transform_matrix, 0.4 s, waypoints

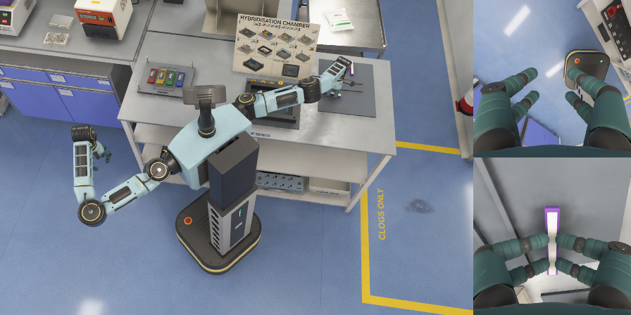R -14 -773 28, 0 0 -100, -51 86 0, 6, tips 19 -11 109, 19 11 109, -19 11 110, -19 -11 109. L 338 368 162, 0 0 -100, 0 -100 0, 38, tips 19 27 131, 19 -27 131, -19 -27 131, -19 27 131. Base. Camera -620 486 1660, 35 -34 -88, -66 -75 3
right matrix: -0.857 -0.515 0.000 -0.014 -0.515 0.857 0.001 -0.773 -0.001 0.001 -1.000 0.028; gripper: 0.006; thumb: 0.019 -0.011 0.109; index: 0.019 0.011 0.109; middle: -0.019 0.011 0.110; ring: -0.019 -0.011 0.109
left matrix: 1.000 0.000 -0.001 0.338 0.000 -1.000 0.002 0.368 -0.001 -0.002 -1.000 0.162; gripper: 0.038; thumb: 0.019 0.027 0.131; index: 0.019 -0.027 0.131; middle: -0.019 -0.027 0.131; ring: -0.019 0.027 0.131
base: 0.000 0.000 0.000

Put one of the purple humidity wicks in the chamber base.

right matrix: -0.853 -0.522 0.000 0.016 -0.522 0.853 0.001 -0.758 0.000 0.001 -1.000 0.097; gripper: 0.000; thumb: 0.019 -0.007 0.107; index: 0.019 0.007 0.106; middle: -0.019 0.006 0.106; ring: -0.019 -0.007 0.106
left matrix: 1.000 0.000 -0.001 0.338 0.000 -1.000 0.001 0.368 -0.001 -0.001 -1.000 0.162; gripper: 0.037; ring: -0.019 0.028 0.131
